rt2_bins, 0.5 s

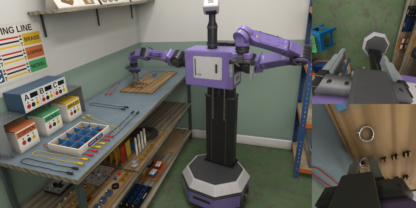R -104 -819 45, 0 0 -100, -10 100 0, 28. L 317 280 301, 0 0 -100, 0 -100 0, 94. Base. Camera 1648 707 714, -74 -56 -37, -57 82 -8

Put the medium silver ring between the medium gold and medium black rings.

0 165 157 156 127 128 128 254 128 128 128 128 128 128 0 128 128 128
